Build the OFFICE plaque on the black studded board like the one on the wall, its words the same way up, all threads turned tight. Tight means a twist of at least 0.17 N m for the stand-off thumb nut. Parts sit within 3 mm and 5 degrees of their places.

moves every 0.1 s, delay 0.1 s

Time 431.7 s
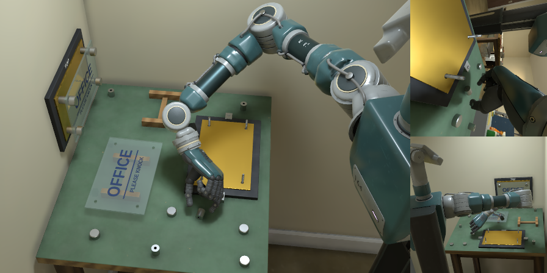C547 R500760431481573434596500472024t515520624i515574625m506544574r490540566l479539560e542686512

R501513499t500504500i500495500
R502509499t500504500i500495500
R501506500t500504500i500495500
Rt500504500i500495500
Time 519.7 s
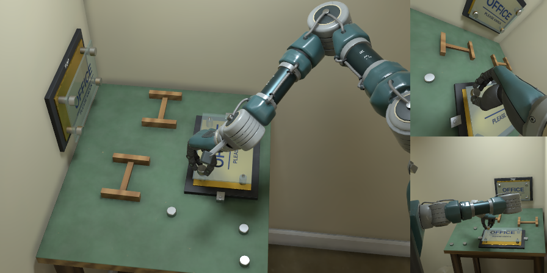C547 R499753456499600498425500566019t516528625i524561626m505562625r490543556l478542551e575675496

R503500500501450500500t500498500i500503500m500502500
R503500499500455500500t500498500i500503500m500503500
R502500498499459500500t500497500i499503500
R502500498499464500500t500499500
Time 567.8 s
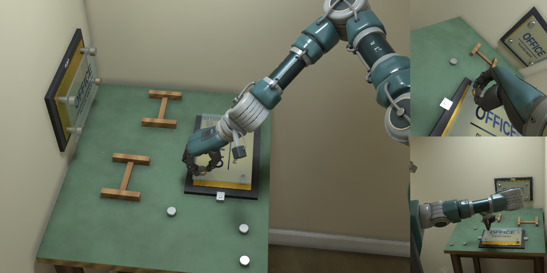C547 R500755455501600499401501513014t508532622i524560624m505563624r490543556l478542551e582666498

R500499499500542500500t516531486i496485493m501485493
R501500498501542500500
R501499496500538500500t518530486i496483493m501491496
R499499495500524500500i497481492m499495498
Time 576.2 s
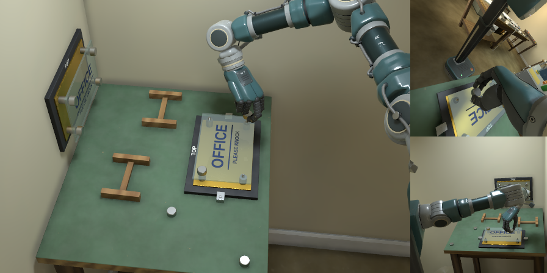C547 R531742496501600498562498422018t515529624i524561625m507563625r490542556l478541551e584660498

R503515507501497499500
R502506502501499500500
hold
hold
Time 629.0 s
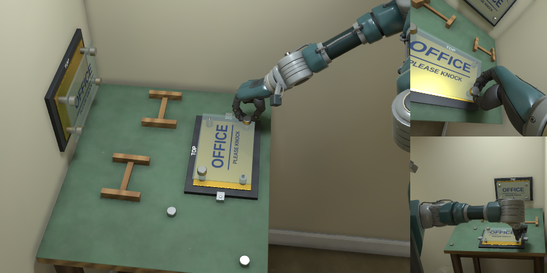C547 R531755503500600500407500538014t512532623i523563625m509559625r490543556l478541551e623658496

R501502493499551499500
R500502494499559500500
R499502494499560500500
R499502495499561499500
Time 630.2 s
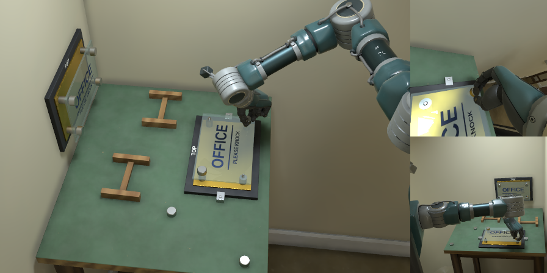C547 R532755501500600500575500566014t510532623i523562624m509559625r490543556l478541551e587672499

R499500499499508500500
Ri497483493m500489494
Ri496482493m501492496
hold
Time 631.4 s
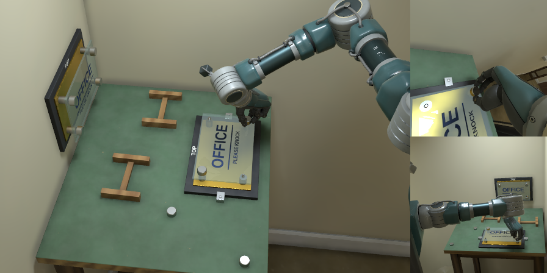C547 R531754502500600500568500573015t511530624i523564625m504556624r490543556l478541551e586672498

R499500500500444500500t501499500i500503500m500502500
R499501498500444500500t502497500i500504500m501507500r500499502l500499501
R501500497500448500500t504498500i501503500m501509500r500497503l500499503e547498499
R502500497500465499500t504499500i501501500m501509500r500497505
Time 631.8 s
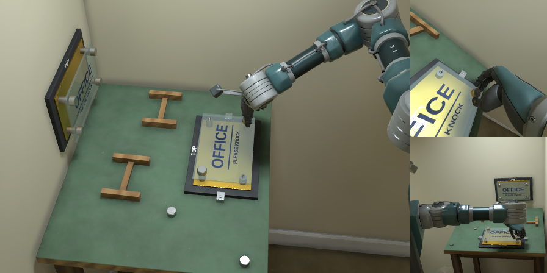C547 R530754502500600500498500600024t512526624i523568625m504562625r490542557l478541551e602672500

Rm502505501r500499506l501499506
Ri500502501r500500507l501499506
Rt500506499i499499500m501497499r500500504
Rt501513498i499496499m500493498r500500499l501500500
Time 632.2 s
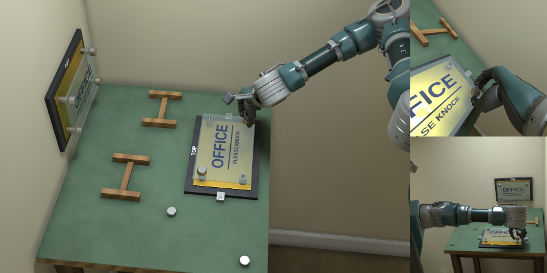C547 R531754502500600500477500597028t516526624i524569625m506569625r490540565l479539558e610672499

Rt501519495i499492498m499489496l501500497
Rt501517495r500500497
Rt501517495i500495499m499488496r500500497l501500498
R500500500500501500500t503526489i499488496m500489496l500500498
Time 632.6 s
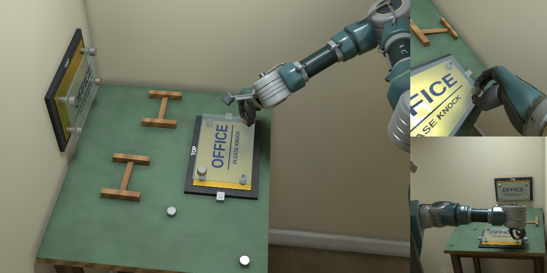C547 R531755501500600500477500597018t515531623i523565624m506564624r490540562l479539556e610672499

R500500500500503500500t504530487i498486495m500488495r500500497l500500498
R500500500500504500500t504531486i498485495m500486495l500500498
R500500500500504500500r500501497l500501498
R500500500500504501500t504531486i498485495l500501498
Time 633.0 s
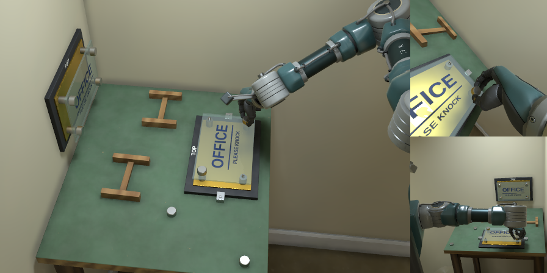C547 R531755501500600499481501598016t515532623i524564624m506563624r490540559l479539554e609672499

R500500500501506500500r500501498
R500500500500515500500
R500500500500527500500r500501499l500501499
R501500500500536500500
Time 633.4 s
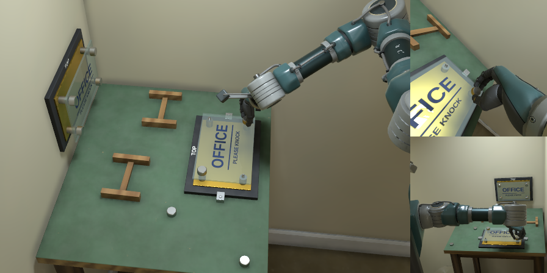C547 R531755501500600499496501600016t514532623i524564624m506563624r490541557l478540552e606672499

R501500499500540499500
R501500499500542499500t506532485r500501499
R501500500500542499500
R502500500500542500500
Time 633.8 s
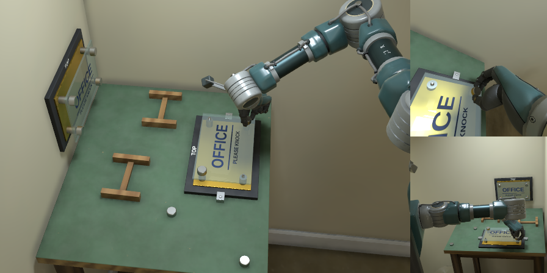C547 R531755502500600500549500587016t514532623i524564624m506563624r490542556l478541551e593672499

R502500500500539500500
R502500499500526500500
hold
hold
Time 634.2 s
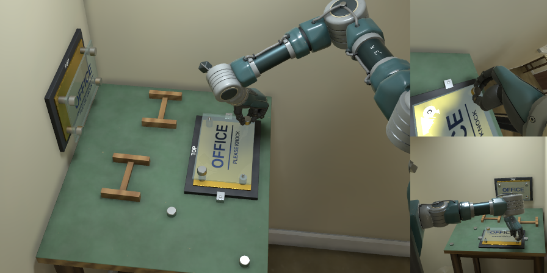C547 R530755502500600500581500558016t514532623i524564624m506563624r490542556l478541551e584671498

hold
R502500500500498499500t503517495i499492498m500493497
R502500500500493499500t499500500i500499500m500499500
R502500500500477500500t500499500i500501500m500501500e514503502
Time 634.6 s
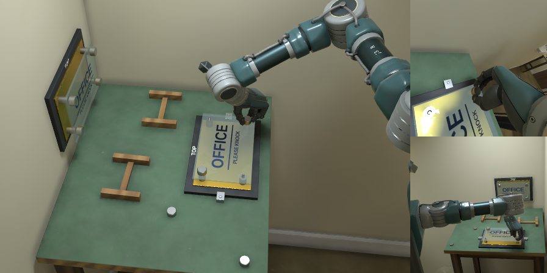C547 R531755502501600500580500560017t515532623i524564624m506563624r490542556l478541551e584671498

R502500500500460501500t500499500i500502500m500502500
R502500499500450500500t499499500i500502500m500502500
R502500499501448500500e539503503
R502500499501447500500t498500499i500499500
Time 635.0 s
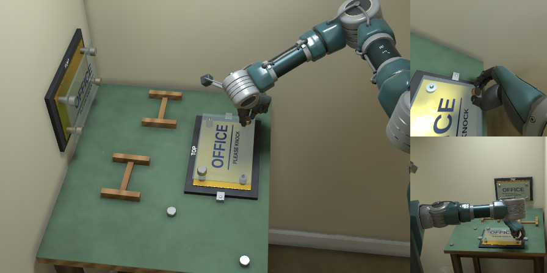C547 R531754502500600500538500593022t516529624i524566624m506565625r490542556l478541551e592672499

R502501499500447500500t498501499i500497500
R502501499500447500500e548496497
R502500499500451501500
R501500498500468501500i500499500
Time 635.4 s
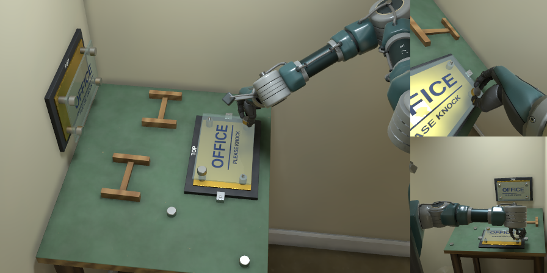C547 R531755502501600500467501594022t515528623i524564624m506565625r490542556l478541551e610672499

R500500498500486501500t499502499
Ri499498499
R500500498500499500500
Ri499498499
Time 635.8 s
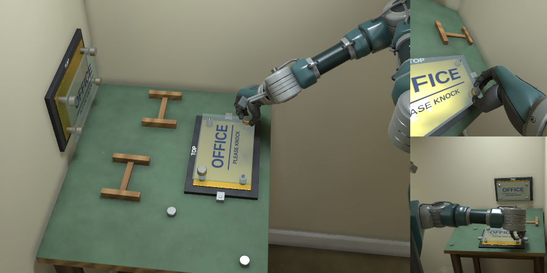C547 R531755501500600499449500586021t513529623i524564624m506565624r490542556l478541551e618670498

hold
Rt502499501i500501500r500498510l501498508
Rt502503500i500500501m500498499r500498508l501498507
R499500499t502506499i500498500m500497499r500500503l500500502
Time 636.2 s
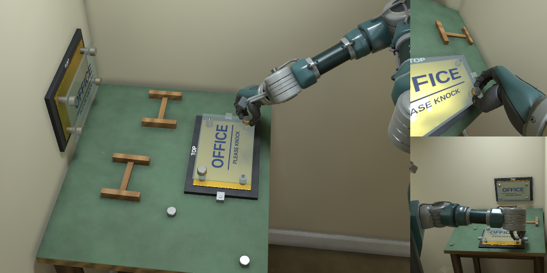C547 R531755501500600500448501586022t514529623i524565624m506566624r490541561l479540555e618670498

Rr500500497l500500498
Rt501504500m500498500r500500497l501501498
R499500499t501503500i500499500m500499500r500500497l501501498
Rt501501500i499500500
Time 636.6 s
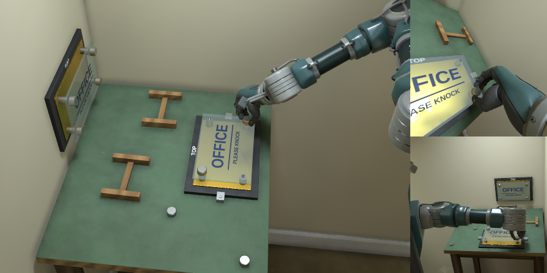C547 R531755501500600499448500586020t514530623i524564625m506564624r490541560l479540555e618670498

Rt501500500i500501500m500500501r499501499l500500499
Rt501499500m500501500r499500501l500499501
Rm500501500r500500502l500499502
Rt501499500m500501500r500500503l500499502
Rl500500502
Rr500500502
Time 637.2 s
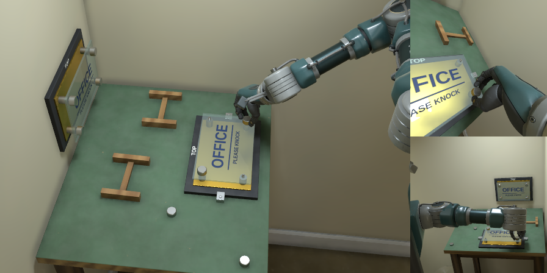C547 R531755501500600499448501586022t514528624i524565625m506565625r490541561l479540555e618670498

R500500499500501500500t501504500i500499500m500498500
R500500499500502500500t501509499i499496500m500495499r500500499l501500499
R500500499501503500500t502515497i499493499m500493498r500500497l501500498
R500500499501504500500t502519494i499492498m500491497
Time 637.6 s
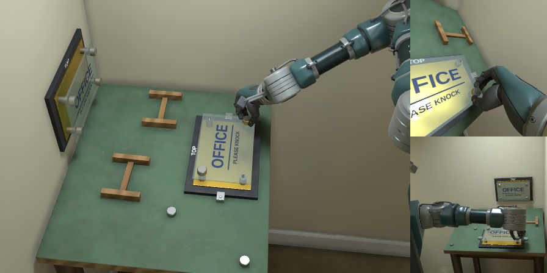C547 R531755501500600499450501586020t515529624i523564625m506564625r490541562l479540556e617670498

R500500499500504500500t503522492i499490497m500489496r500500497l500500498
R500500499500504500500t503525490i498489496m499488495r500501497l500501498
R500500499500509500500t503528488i498487495m499486493l500501498
R500500499500521500500t503524490i498489496m499488494r500501498l500501498
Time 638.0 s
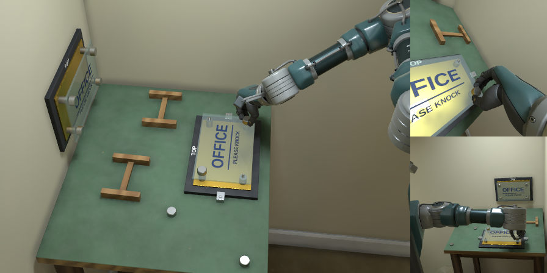C547 R531755501500600500455500589017t514531623i523563625m506563625r490541558l479541553e616671498

R500500500500532500500t504527489i498488496m500486494r500501498l500501498e473507503
R500500500500537500500
R501500499500538499500t505522492i498491497m500489495r499501499
R501500499500540499500
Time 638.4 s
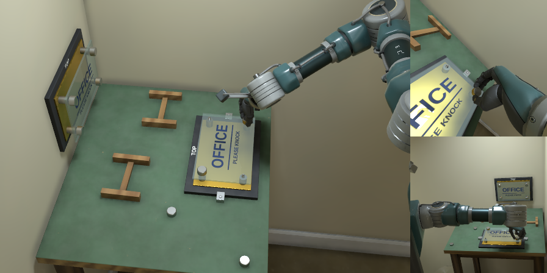C547 R530755501499600499497500600016t513531623i523562624m506564625r490542556l478542551e607673499

R501500499500541499500t506526489i498489496m499487494
R501500499500541500500t506529487i498487495m499485493
R502500499500541500500t507530487m499484493
R502500498500542500500
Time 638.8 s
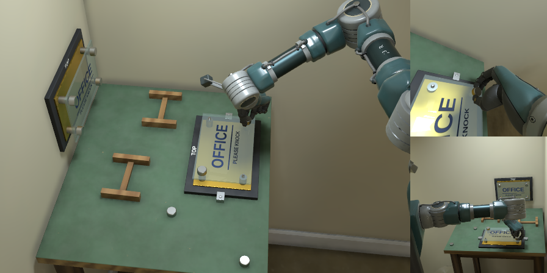C547 R530755502500600500551500586016t513532623i524562624m506564624r490543556l478542551e592672499

R502499498500536499500
R502499498500520499500
R502499498500507500500
hold
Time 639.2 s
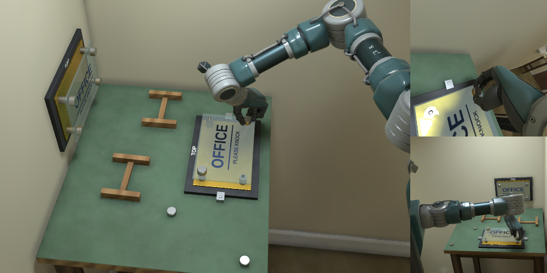C547 R530755502501600501581499559016t512532623i524562624m506564625r490543556l478542551e583672498

hold
Rt510530487i497486495
R502500498499499500500t506519494i498492497m500490496
R502500498499497500500t501503499i500499499m500498499
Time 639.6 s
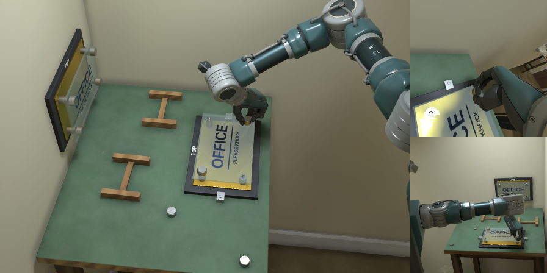C547 R530755502501600501581499558016t512532623i524562624m506564625r490543556l478542551e583672498

R502500498500488500500t499499500i500501500m500501500
R502500499500470501500t499499500i500501500m500501500e518504502
R502500499500455501500t499498500i500502500m500502500
R502500499500448501500
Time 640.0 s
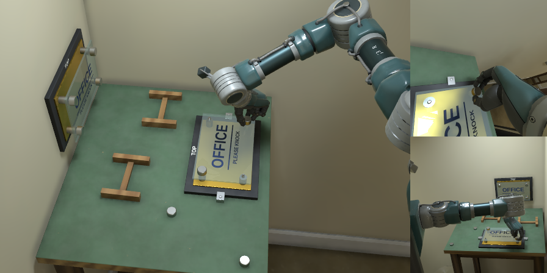C547 R530754502500600500563500578020t513530623i525565625m506565625r490543556l478542551e586672499

R501500499500447500500m500502500e542503503
R500500499500448500500i499500500
R500500499500448501500
R501500499500447501500t499499499e549495496
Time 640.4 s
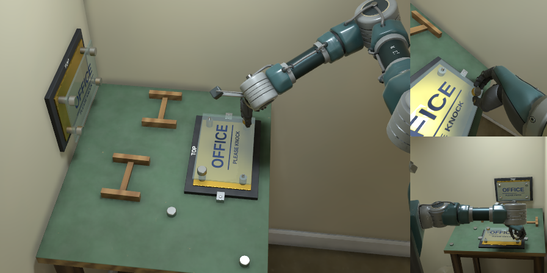C547 R530755501501600499496501600022t512529623i524565624m506567625r490543556l478542551e602673500

R501500499501454501500
R500500499501473501500t502498501i500502501m500501501r500498505l500498504
Rt504501501m501500500r500497510l501497508
Rt504507500i500499500m500497499r500498507l501498506
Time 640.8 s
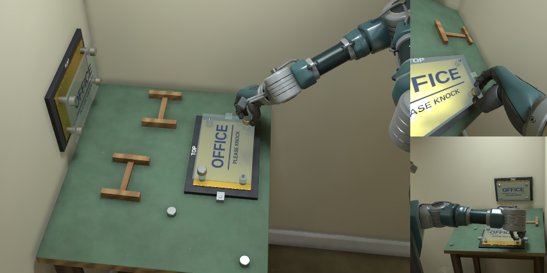C547 R531755501500600500448500585025t512527623i524566625m506567625r490541559l478541553e617671498

Rt503511498i499496499m500495498r500501500l501500500
Rt502513497i499494499m500494499r500500497
R500500500500501500500t503524491i499490497m500490496r500500497
R500500500500503500500t504531486i498486495m499486494r500501497l500501498
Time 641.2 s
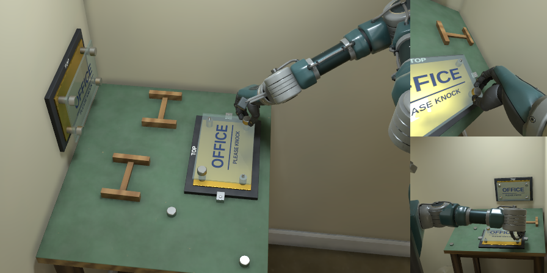C547 R531755501500600500448500585019t514531623i523564625m506565624r490540561l479540555e618671498

R499500500500504500500r500501497l500501498
R499499500500504500500t505532486i498485495m499485494l500501498
R500499501500504500500r500501497l500501498
R500499501501509500500l500501498
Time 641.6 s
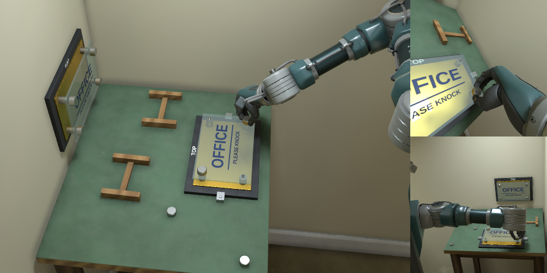C547 R531755501500600499452501588016t513532623i523563624m506564624r490541558l478541553e617671498

R500500500501521500500
R499500500501532500500e471509503
R500500500500538500500
R501500500500540500500
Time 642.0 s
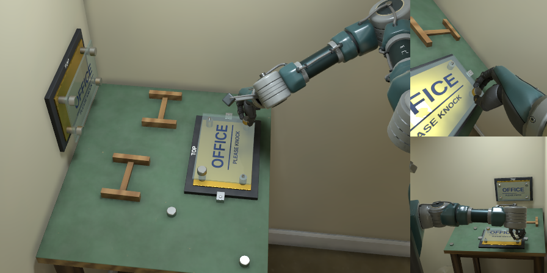C547 R530755501500600500481500598015t510533623i524561624m506564625r490542556l478542551e611672499

R502500500500541499500t512531486i497489495m499483492r500501499
R503500499500541499500
R502499499500542500500t515531486i497488496
R503499499500542500500
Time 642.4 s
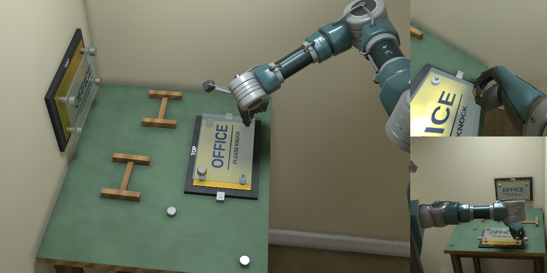C547 R530755502500600500536500593014t507533622i524561624m505564624r490543556l478542551e596673500

R503499499500542500500
R503499499500536499500t517531486i497487495
R503499498500521499500
R501499499500508500500t518531486i497485494m501487494
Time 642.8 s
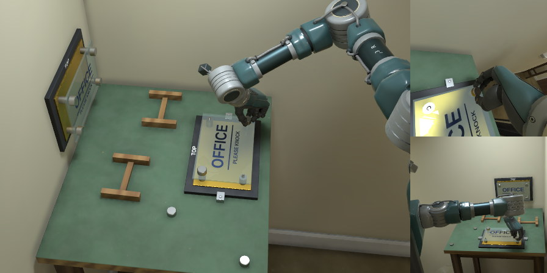C547 R531755502501600501578499562013t507534622i524562625m504561623r490543556l478542551e585672498

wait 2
Rt518531485i496483493m500490495
hold
R499499501500499501500t511520493i497489496m500494497
R499500501500497501500t501503499i500498499m500499500
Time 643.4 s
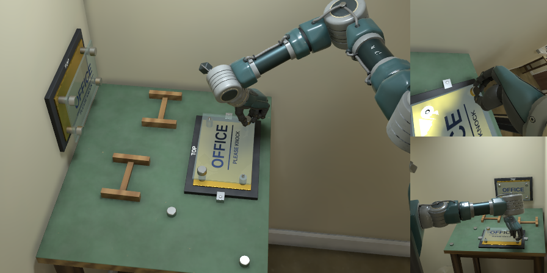C547 R531755501501600501580499560012t510534622i524563625m505559623r490543556l478542551e583672498

R499500502500488501500t499499500i501500500m500502500
R498500502500469501500t500499500i501501500m500502500
R498500501500453501500t501499500i500502500m500503500
R499500500500445501500t501499499i500503500m500502500
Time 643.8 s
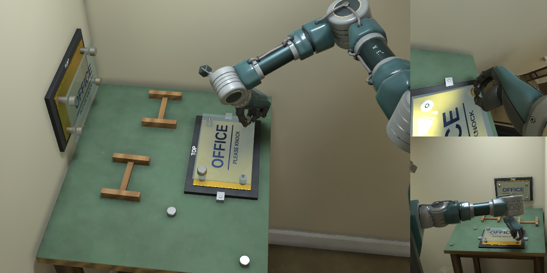C547 R531755502501600501568499574017t508531623i525564625m505561623r490543556l478542551e587672499

R500500499500443500500t500499499i500504500m500502500e545502503
R500500499500443500500
R500499498500451501500t504498501i499503501m501504502r500498505l501498504
R500499498500471501500t506500501m501503501r500497510l501497508
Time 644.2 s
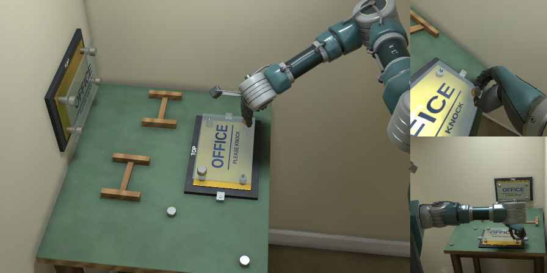C547 R531755502501600500499500600022t509528622i525567624m505564623r490543556l478542551e604672500

Rt506506500i499498500m501499500r500498507l501498506
Rt504513498i499494499m500495499r500500501l500500501
Rt502513497i499494499m500494499r500500497l501501497
Rt503517495i499493499m499493498r500500497
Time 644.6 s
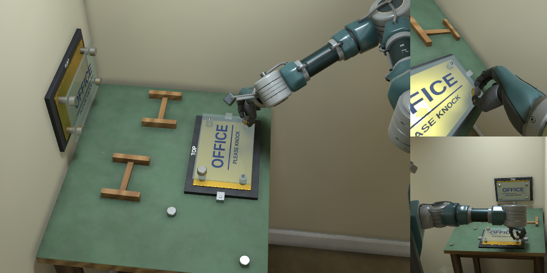C547 R531755501500600499474501596022t514529623i523567625m506566624r490540564l479539558e610671499

R499500500501501500500t504528488i499488496m499487494r500500497l501501498
R499500500501503500500t505530487i499487496m499486494r500500497l500500498
R500500500500504500500t505532486i498486495m500485493l500500498
R500499501500504500500r500501498l500500498
